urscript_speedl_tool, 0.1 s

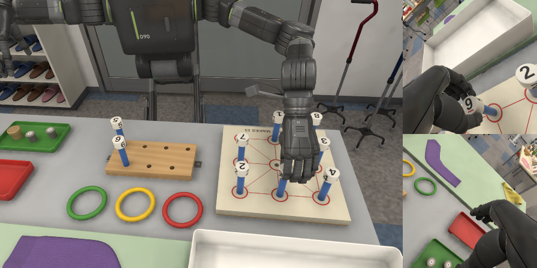R -515 358 704, 0 100 0, 1 0 -100, 96, tips 15 -12 123, 21 106 124, 4 106 125, -13 107 122, -28 104 102. L 183 530 441, 0 100 0, 3 0 100, 26, tips 16 -26 125, 21 -67 125, 5 -66 125, -12 -78 122, -27 -80 109. Camera 661, -3 68 73, 100 4 0

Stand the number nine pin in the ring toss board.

speedl(in_tool([0.000, 0.000, 0.000, 0.00, 0.00, 0.00]), a=5) # right
rq_move(0) # right
set_thumb([0.000, 0.000, 0.000]) # right
set_index([0.000, 0.000, 0.000]) # right
set_middle([0.000, 0.000, 0.000]) # right
set_ring([0.000, 0.000, 0.000]) # right
set_little([0.000, 0.000, 0.000]) # right
speedl(in_tool([0.007, -0.001, 0.002, 0.00, 0.00, 0.00]), a=5) # left
rq_move(225) # left
set_thumb([0.000, 0.000, 0.000]) # left
set_index([0.000, 0.000, 0.000]) # left
set_middle([0.000, 0.000, 0.000]) # left
set_ring([0.000, 0.000, 0.000]) # left
set_little([0.000, 0.000, 0.000]) # left
